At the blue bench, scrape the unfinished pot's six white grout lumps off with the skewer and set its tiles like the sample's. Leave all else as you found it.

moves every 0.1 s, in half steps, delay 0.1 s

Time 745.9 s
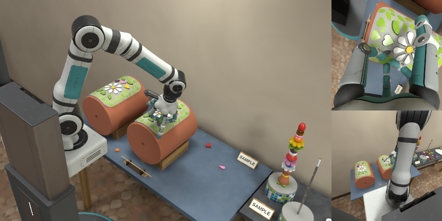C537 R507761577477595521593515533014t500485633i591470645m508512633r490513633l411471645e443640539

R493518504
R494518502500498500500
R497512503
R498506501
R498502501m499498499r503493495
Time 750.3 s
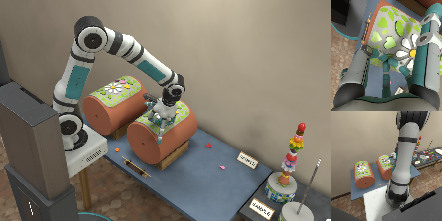C537 R506764577476595520593516534022t500480640i606465635m510513638r487516639l390464632e445641540

R488420529482496484500t500486501m514520502r491513502
R483412535479496478500t500496500i503499497m505507500r496506501
R484414534481498477500m500501500
R488426526486500480500m498498500
R490442519492500484500t500498500
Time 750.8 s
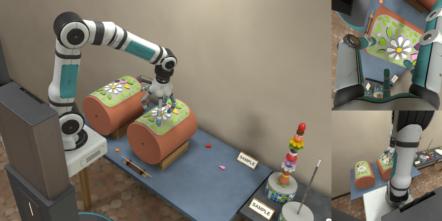C537 R503745584491599505593507535091t500448646i612464630m533545646r469543647l387463629e429637537

R493464511494500490500
R497482505m500499500
hold
R500498500502500499500
hold
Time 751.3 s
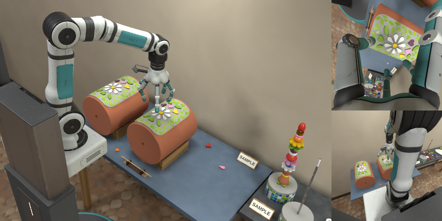C537 R502736587499600500594501535091t500447646i611464631m531543646r469543647l387463629e423636535

hold
R500500497
hold
hold
hold
